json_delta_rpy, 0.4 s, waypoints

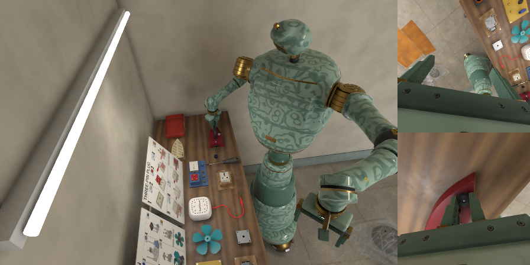R 33 -477 907, 0 -1 -100, -100 9 0, 22. L 548 365 1314, 0 0 -100, 0 -100 0, 110. Base. Camera 969 378 2037, -50 -54 -68, -66 74 -11

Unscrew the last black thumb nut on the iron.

{"right": {"position": {"x": 0.6, "y": -0.2, "z": -0.3}, "rotation": {"roll": -0.2, "pitch": 0.3, "yaw": -17.1}, "grip": 0.30}, "left": {"position": {"x": 0.5, "y": -0.4, "z": 0.0}}}
